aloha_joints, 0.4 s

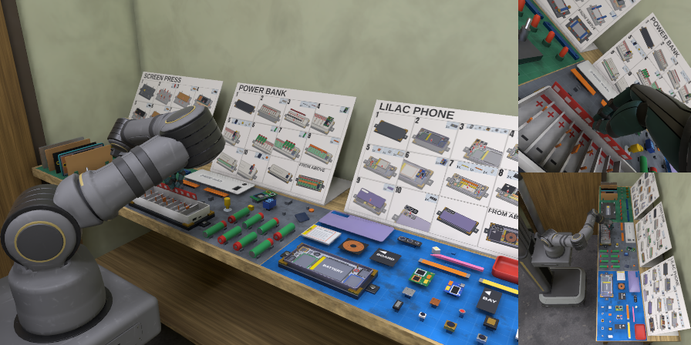R joints 35 66 87 120 -117 75 94, 482 202 59, 15 -1 -99, 99 2 15, 0, tips 13 33 105, 18 42 105, 3 42 105. Torso joints 489. Base. Camera -188 -601 494, 74 57 -37, 61 -80 -2
[0.603, 1.154, 1.516, 2.089, -2.050, 1.301, 1.634, 0.00, 0.013, 0.033, 0.105, 0.018, 0.042, 0.105, 0.003, 0.042, 0.105, 0.489, 0.000, 0.000, 0.000]

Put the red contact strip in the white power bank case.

[0.616, 1.169, 1.514, 2.097, -2.061, 1.283, 1.646, 0.00, 0.013, 0.040, 0.103, 0.018, 0.038, 0.104, 0.003, 0.039, 0.104, 0.489, 0.000, 0.000, -0.001]
